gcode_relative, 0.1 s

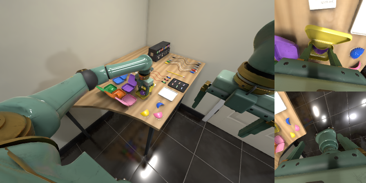R 429 -76 236, 0 0 -100, -28 -96 0, 110. L 602 246 24, 0 -1 -100, -26 -97 1, 53. Camera 189 43 479, 61 37 -70, 52 -86 0

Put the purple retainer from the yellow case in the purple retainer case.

T1 G91 G1 X-0.1 Y0.0 Z0.0
T2 G91 G1 X0.1 Y0.6 Z9.4 A0.0 B0.0 C0.0 S50.8
